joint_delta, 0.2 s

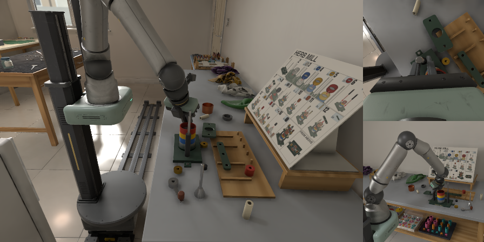R joints 66 32 27 113 22 46 62, 434 -226 890, 25 44 -86, 87 -50 0, 16. Torso joints 484. Base. Camera 398 -891 1240, 2 88 -47, 100 -1 3

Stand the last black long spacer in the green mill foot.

R500502500501500498499512
